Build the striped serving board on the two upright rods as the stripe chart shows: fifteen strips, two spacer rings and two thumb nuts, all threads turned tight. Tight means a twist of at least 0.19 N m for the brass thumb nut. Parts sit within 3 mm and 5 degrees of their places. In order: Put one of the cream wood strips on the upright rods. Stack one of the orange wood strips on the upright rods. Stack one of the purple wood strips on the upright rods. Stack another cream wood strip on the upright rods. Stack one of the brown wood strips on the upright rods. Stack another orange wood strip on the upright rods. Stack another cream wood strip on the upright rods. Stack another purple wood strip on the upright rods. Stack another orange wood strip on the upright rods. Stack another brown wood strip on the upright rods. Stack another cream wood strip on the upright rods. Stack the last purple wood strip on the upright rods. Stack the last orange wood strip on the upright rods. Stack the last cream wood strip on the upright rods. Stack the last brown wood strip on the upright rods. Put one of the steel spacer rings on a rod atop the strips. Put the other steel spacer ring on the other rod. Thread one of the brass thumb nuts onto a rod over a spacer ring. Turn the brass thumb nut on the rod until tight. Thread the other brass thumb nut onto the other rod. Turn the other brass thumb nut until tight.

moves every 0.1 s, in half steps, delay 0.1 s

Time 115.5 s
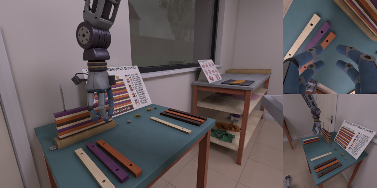C513 R466539361500600500514500599026t519479647i518521647m482521646r482479647e513399336

R527528462500560500500
R527530462500562500500
R526532464500560498500
R522534467500550498500
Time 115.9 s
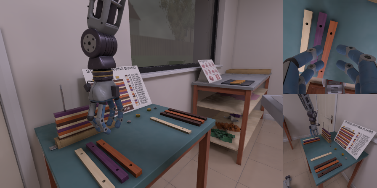C513 R473546352500600500560500580026t519479647i518521647m482521646r482479647e511400333

R514538480500532500500
R507536491500514500500
R502522498500504500500
hold
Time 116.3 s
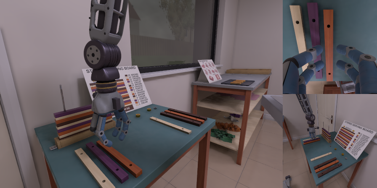C513 R475553349501600500572500570026t519479647i518521647m482521646r482479647e508403333

hold
R509506491
R519512479
R531518472
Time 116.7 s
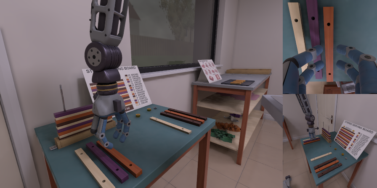C513 R476554348500600500572500570026t519479647i518521647m482521646r482479647e507404333

R534522469
R523526479
R507530493
R500526500
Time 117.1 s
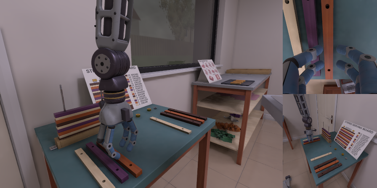C513 R481559343500600500571500570026t519479647i518521647m482521646r482479647e506405332

R500516500
hold
R500502502
R503500504
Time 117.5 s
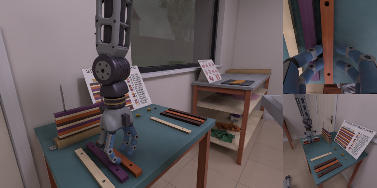C513 R481562343500600500571500570026t519479647i518521647m482521646r482479647e504408333

R505502505
R507500507
R509500507r500499500
R507500505
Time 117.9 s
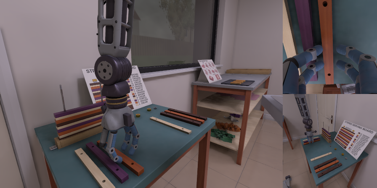C513 R482562344500600500571500570026t519479647i518521647m482521646r482479647e504408334

R504500503
hold
R500498500
R496498499
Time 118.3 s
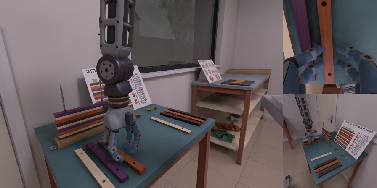C513 R483562345500600500571500570026t519479647i518521647m482521646r482479647e505408334

R496496497
hold
hold
hold
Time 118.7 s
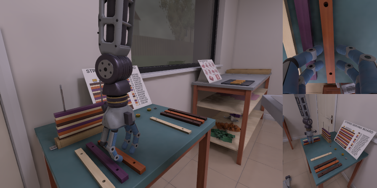C513 R482561344500600500571500570026t519479647i518521647m482521646r482479647e505408334

R498506500500498500500
R498512500500496500500
R500516500500494500500
R500514500500494500500
R500510502
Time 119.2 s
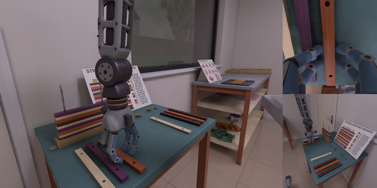C513 R482563344500600500570500572026t519479647i518521647m482521646r482479647e503410334

hold
hold
R500502500t500502500i500499500m500499500r500502500
Rt500505500i500496500m500496500r500505500
hold
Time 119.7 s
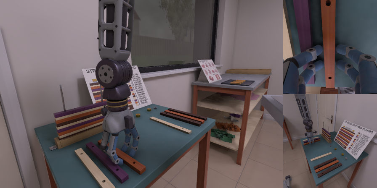C513 R482564344500600500569500573025t519479647i518521646m482521646r482479647e503410335

Rt500504500i500496500m500496500r500505500
Rt500504498i500494498m500495498r500506498
Rt500513494i500481492m500482492r500518492
Rt500521490i500470485m500471485r500529485
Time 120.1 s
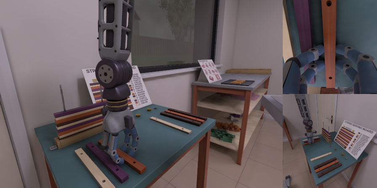C513 R482564345500600500569500573018t519483646i518518646m482517646r482483646e503410335

Rt500522489i500468483m500469484r500531483
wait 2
R500478500t500521490r500530484
R498452502500496500500
R488424516500482500500
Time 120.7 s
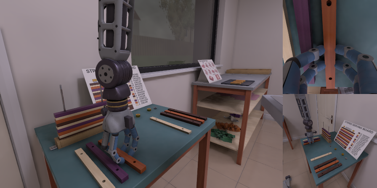C513 R482561345500600500568500573016t519485645i518516646m482516645r482484645e505406333

R474410530500466500500
R461406543500450500500
R454408552498440500500
R451410557498436500500
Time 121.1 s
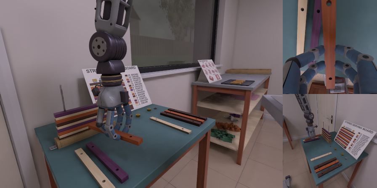C513 R476543352500600500545500589016t519485645i518516646m482516645r482484645e515395332

R451408555500436500500
R451410555500436500500
R451410555500436500500
R451410557500434500500
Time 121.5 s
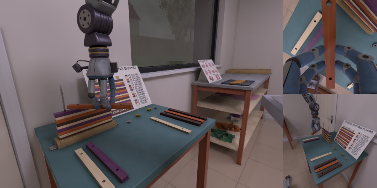C513 R466523363500600500499500600016t519485645i518516646m482516645r482484645e521390333

R451410557500434500500
R448418561500436500500
R444430564500436500500
R442464566500444500500
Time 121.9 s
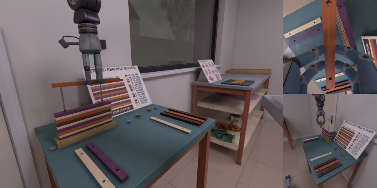C513 R455505376500600500453500588016t519485645i518516646m482516645r482484645e522391336

R448496561500456500500
R465522541500476500500
R486530516500490502500
R496522503
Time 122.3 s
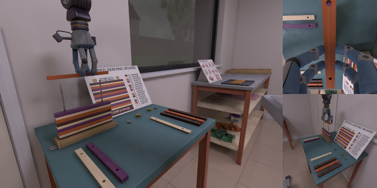C513 R446504386501600500432501573016t519485645i518516646m482516645r482484645e516399341

hold
hold
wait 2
R502502500
R502504500
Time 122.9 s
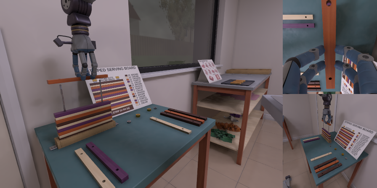C513 R446507387500600500431500572016t519485645i518516646m482516645r482484645e516400341

R500508500
R500510500
R500512500
R502510500500500502500
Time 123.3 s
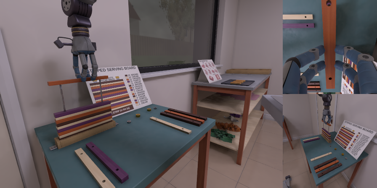C513 R446508387500600500431500572016t519485645i518516646m482516645r482484645e515400342

R502510500501500506500
R502510500501500508500
R502512500
R500512500
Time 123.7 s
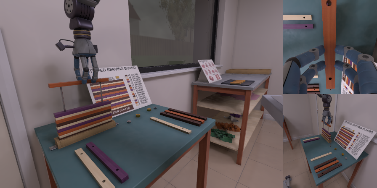C513 R446511387496600501431497572016t519485645i518516646m482516645r482484645e516400342

R500512500
R500512500
R502510500
R500508500
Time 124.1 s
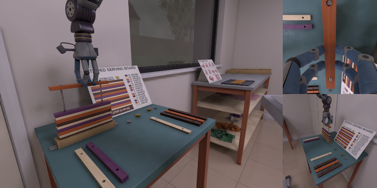C513 R446513387496600501431497572016t519485645i518516646m482516645r482484645e515401342

hold
R500500500
hold
R500500500
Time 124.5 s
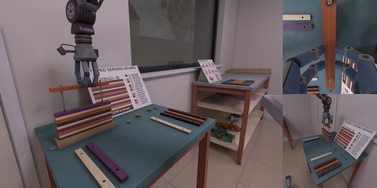C513 R446514387496600501431497572016t519485645i518516646m482516645r482484645e515401342

R498514500499500496500
R498534498499500492500
R498554498
R498562500500500498500
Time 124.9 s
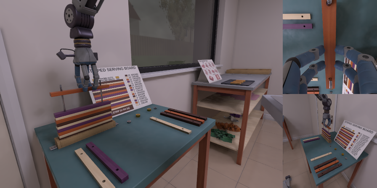C513 R446519387500600500431500572016t519485645i518516646m482516645r482484645e513404343

R500562500
R500554500
R502538500
R500526500
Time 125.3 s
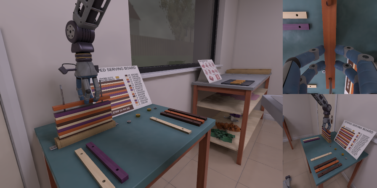C513 R446532387500600500431500572016t519485645i518516646m482516645r482484645e508411346

R500512500
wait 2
Rt500514494i500478490m500480491r500520491
Rt500503499i500495499m500495499r500505499
Rt500499500i500501500m500500501r500500501
Rm500501500r500499500
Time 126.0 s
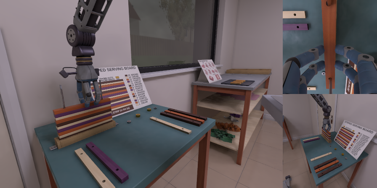C513 R446533387500600500431500572018t519483646i518517646m482517646r482483646e508412346

hold
Rt500499500i500501500m500500499r500500499
R500494500
R500474500
R509456491
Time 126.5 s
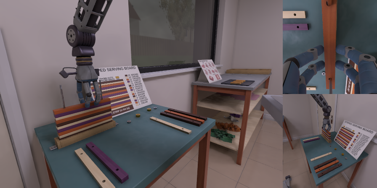C513 R446533387500600500431500572021t519482646i518519646m482518646r482482646e508412346

R532454466i500499500
R558466446500502498500t500499500i500501500m500501500r500499500
R580482449500510498500t500498500m500502501r500498501
R593498474500520500500
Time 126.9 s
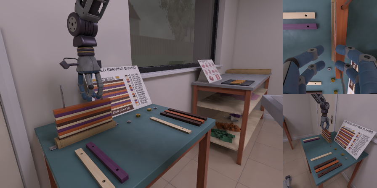C513 R452525380500600500431500573022t519481646i518519646m482518645r482482646e514402341

R598512511500532500500t500499501i500501501m500502501r500498501
R598522542500542498500
R596526556500546498500
R596524558500544500500
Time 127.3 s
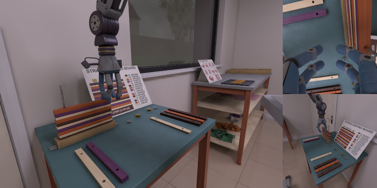C513 R473527381500600500449500586025t519479647i518521647m482520646r482480647e523394343

R596524556500544500500
R596526556500546500500
R596526556500546498500
R596524556500544498500
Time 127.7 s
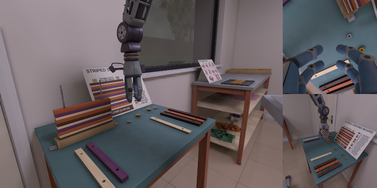C513 R496533395499600500484500599025t519480647i518521647m482520646r482479647e534394355

R596524554502544498500
R596524556502544500500
R596526556500544500500
R596526556500544500500
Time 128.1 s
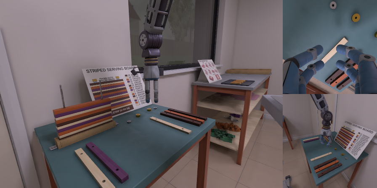C513 R514537405500600500513500599025t519480647i518521647m482521646r482479647e542395362

R594524556502544498500
R596524556502544498500
R596524556500544500500
R594526554500544500500
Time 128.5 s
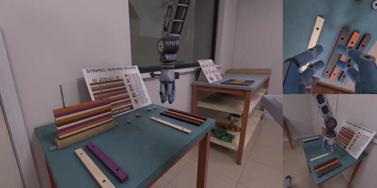C513 R534542417500600500544500590025t519480647i518521647m482521646r482479647e553399372

R589528551502542498500
R576530544502536498500
R546534528500522500500
R520534512500510500500
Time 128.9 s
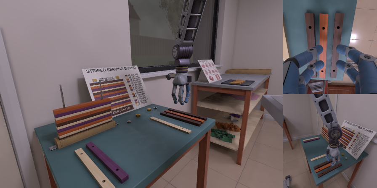C513 R553548428500600500569500572025t519480647i518521647m482521646r482479647e564405381

R504520501
R502506500
hold
hold
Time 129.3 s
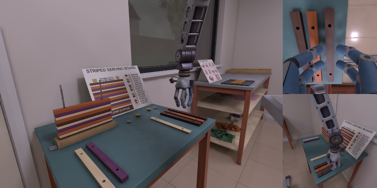C513 R556553429500600500572500569025t519480647i518521647m482521646r482479647e565409383

R509512491
R519526479
R529538472
R527538474
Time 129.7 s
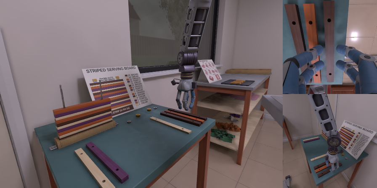C513 R559557427500600500572500569025t519480647i518521647m482521646r482479647e566410384

R520532481
R509522491
R501518496
R500516498
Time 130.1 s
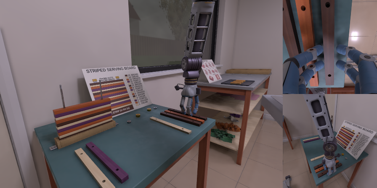C513 R562563423500600500572500569025t519480647i518521647m482521646r482479647e568413387

R500510500
hold
Ri500501500r500499500
Rt500499500
Rt500502500i500499500m500499500r500501500
Rt500505500i500496500m500495500r500505500
hold
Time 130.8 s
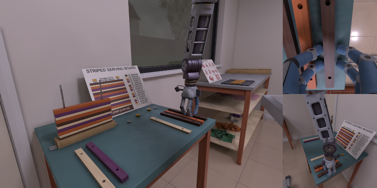C513 R562564423500600500572500569024t519480647i518520646m482520646r482480647e568414388

Ri500495500m500496500
Rt500509497i500488496m500488496r500512496
Rt500517492i500477489m500476489r500524489
Rt500522489i500471484m500470484r500530484
Rt500520491i500473487m500473486r500528486
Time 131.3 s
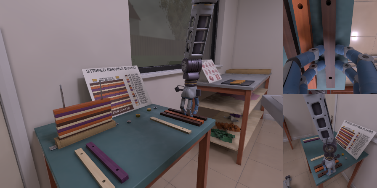C513 R562564423500600500572500569016t519484646i518516646m482516646r482484646e568415388

Rt500521490i500471485m500471485r500529484
Rt500521489i500470484m500470484r500530484
Rt500522489
R500498502
R500480500
R496456499500498500500
R475436491500488500500
